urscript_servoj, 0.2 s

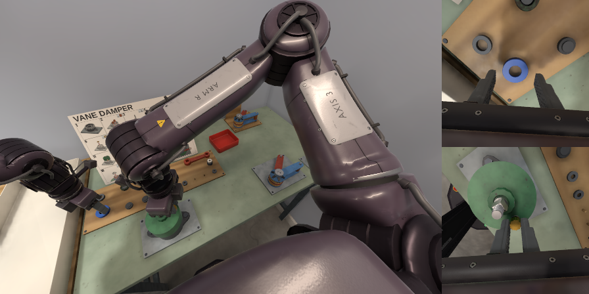R joints 122 9 -109 116 -64 22 -48, 351 19 121, 0 0 -100, 90 -43 0, 16. L joints 112 46 -127 97 -67 13 -86, 503 272 44, 0 -1 -100, -70 -72 0, 57. Torso joints 728. Base. Camera 128 -34 571, 62 -30 -72, -44 -90 0
servoj([2.1211, 0.1557, -1.9107, 2.0215, -1.1140, 0.3800, -0.8390]) # right
rq_move(219) # right
servoj([1.9512, 0.7993, -2.2178, 1.6855, -1.1720, 0.2200, -1.4988]) # left
rq_move(123) # left
set_torso([0.728])
set_base([0.000, 0.000, 0.0000])

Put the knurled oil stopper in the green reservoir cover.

servoj([2.0844, 0.1643, -1.8776, 2.0127, -1.1604, 0.3648, -0.5638]) # right
rq_move(255) # right
set_base([0.000, 0.000, -0.0001])
